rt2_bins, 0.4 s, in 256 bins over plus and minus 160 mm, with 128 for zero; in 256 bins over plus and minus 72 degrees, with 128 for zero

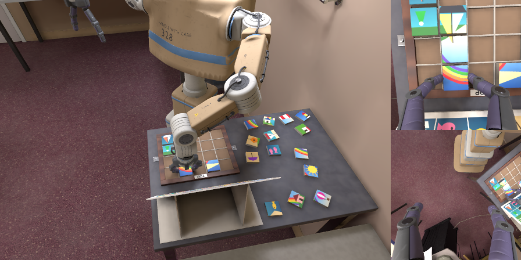R 351 -210 434, 0 0 -100, 0 100 0, 126, tips 0 -74 146, 0 74 147. L 416 245 26, -17 -17 -97, -71 71 0, 46, tips 0 31 146, 0 -32 147. Base. Camera 817 585 860, -53 -38 -75, -57 82 -1

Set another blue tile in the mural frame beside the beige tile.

0 128 128 128 128 128 128 0 128 128 128 128 128 128 118 142 143 128 128 128 115 128 139 128 128 118 128 128 128 128
